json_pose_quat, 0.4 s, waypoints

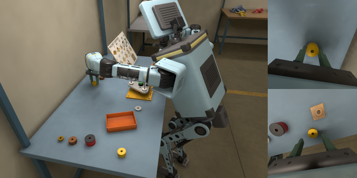R 362 -298 76, -1 0 -100, 31 -95 0, 62. L 662 248 24, 1 0 -100, 98 22 1, 40. Base. Camera -302 1062 774, 48 -67 -56, -82 -58 -1
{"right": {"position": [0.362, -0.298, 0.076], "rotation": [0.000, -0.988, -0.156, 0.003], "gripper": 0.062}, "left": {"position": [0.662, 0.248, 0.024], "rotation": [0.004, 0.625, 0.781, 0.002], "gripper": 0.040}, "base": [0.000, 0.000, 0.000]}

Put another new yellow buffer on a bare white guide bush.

{"right": {"position": [0.362, -0.298, 0.052]}, "left": {"position": [0.620, 0.234, 0.083], "rotation": [0.001, 0.624, 0.781, 0.002], "gripper": 0.031}}
